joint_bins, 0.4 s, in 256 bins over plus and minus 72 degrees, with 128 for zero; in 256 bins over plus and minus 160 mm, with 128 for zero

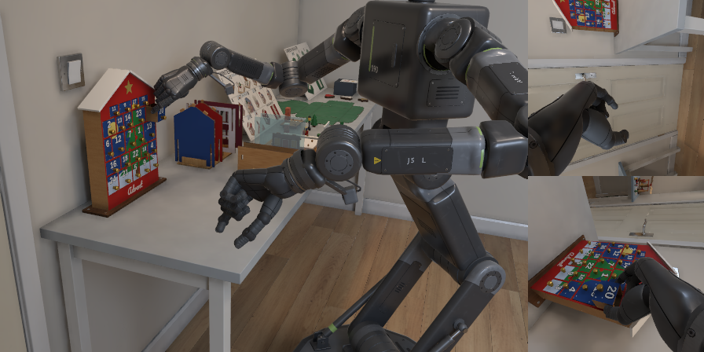R joints 31 49 -22 100 47 -55 -49, 577 -350 242, 61 -40 -69, 54 84 -2, 24, tips 15 19 124, 14 72 125, 6 45 63, -10 42 56, -22 42 51. L joints 28 72 -38 102 80 -30 -67, 517 375 201, 66 23 -71, -34 94 0, 28, tips 15 -17 124, 15 -76 125, 6 -44 74, -10 -40 66, -22 -39 59. Torso joints 375. Base. Camera 672 1113 587, -25 -90 -35, -96 26 3

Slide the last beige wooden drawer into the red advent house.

130 128 128 127 129 126 129 25 128 128 128 128 128 128 128 128 128 128 128 128 128 128 128 128 128 128 128 128 128 128 74 128 128 128 128 128 128 128 128 128 128 128 128 128 128 128 128 128 128 128
